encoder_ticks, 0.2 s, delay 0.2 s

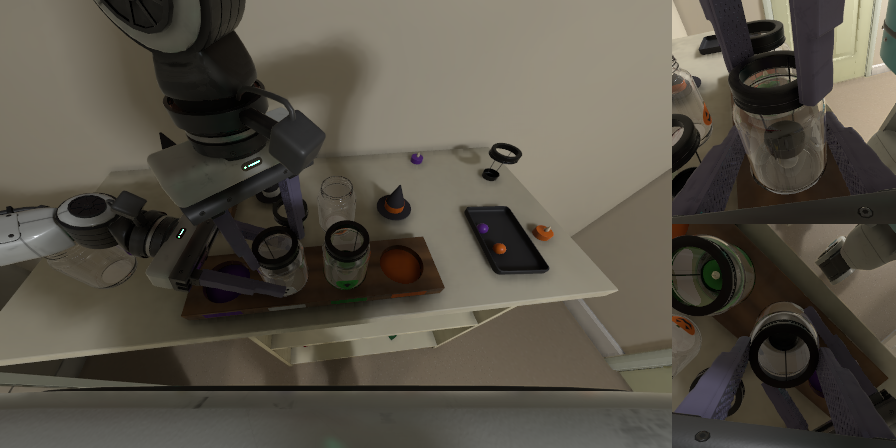R joints 134 -4 -108 95 135 -71 42, 319 87 1038, 0 0 -100, -66 75 0, 65. L joints 89 76 -110 125 153 -40 89, 320 88 970, -7 -92 -38, -100 7 1, 75. Torso joints 346. Base. Head 0 52. Camera 145 0 1308, 61 0 -79, 0 -100 0
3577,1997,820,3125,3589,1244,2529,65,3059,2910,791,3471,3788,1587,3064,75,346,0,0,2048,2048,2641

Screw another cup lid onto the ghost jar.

3620,1980,777,3125,3644,1278,3070,61,3061,2911,791,3473,3786,1589,3067,65,346,0,0,2048,2047,2640
